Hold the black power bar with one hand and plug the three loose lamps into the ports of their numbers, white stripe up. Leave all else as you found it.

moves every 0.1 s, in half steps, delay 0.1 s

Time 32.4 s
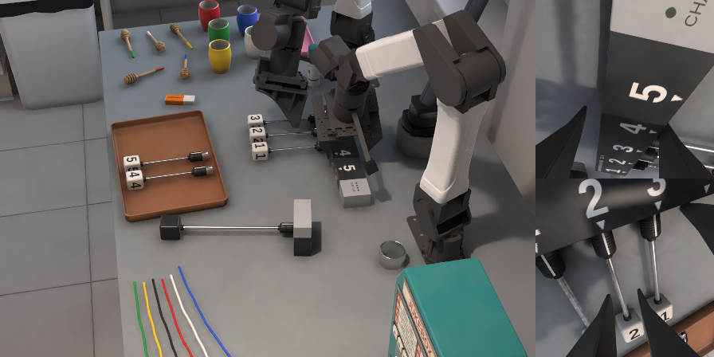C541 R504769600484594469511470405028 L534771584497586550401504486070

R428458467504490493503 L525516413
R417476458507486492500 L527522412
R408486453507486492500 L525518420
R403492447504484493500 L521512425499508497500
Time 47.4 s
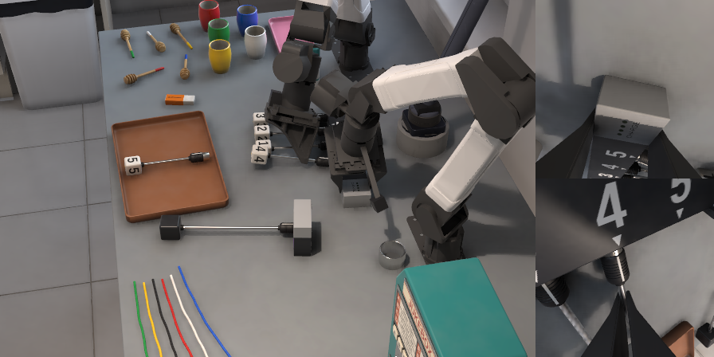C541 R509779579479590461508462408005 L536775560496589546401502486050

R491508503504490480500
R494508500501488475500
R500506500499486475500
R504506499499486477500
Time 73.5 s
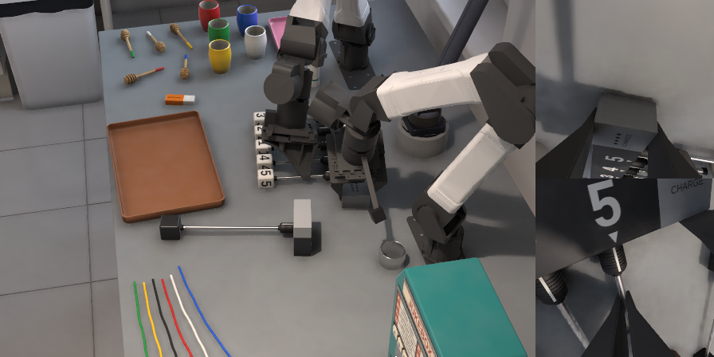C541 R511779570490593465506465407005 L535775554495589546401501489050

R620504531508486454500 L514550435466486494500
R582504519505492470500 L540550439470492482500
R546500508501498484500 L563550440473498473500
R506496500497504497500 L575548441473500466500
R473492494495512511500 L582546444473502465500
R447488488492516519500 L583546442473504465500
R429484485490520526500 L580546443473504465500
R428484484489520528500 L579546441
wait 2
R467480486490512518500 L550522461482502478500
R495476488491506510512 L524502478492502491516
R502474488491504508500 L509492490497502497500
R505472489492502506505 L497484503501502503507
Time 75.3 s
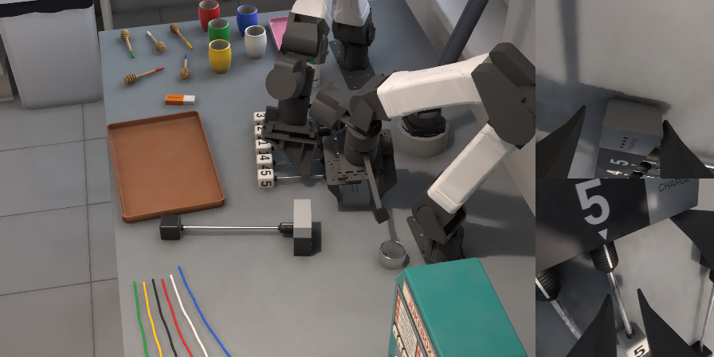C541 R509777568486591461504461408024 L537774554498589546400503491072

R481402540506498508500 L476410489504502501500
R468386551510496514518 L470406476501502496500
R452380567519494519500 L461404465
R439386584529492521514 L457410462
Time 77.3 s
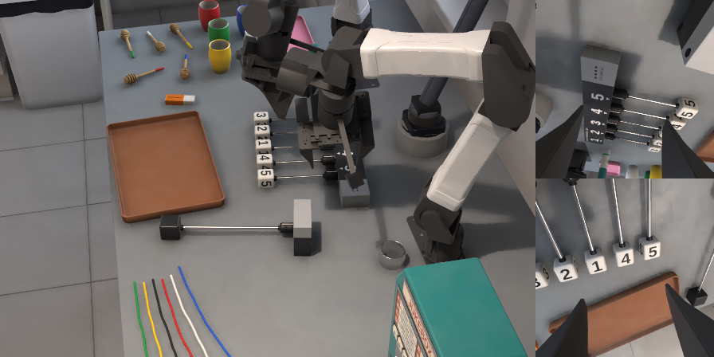C541 R497750586476595482514485402074 L524750547498588547400502491075

hold
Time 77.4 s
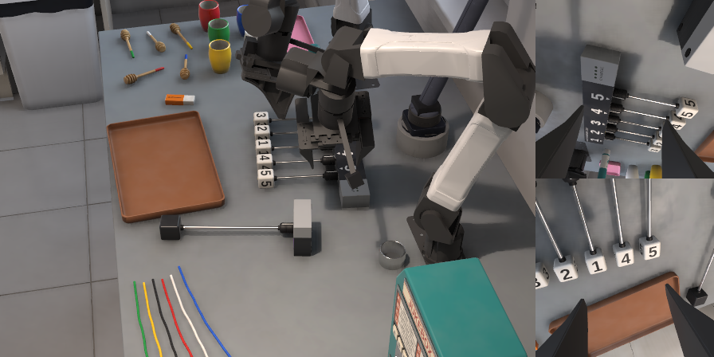C541 R497750586476595482514485402074 L524750547498588547400502491075

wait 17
R489504509
done
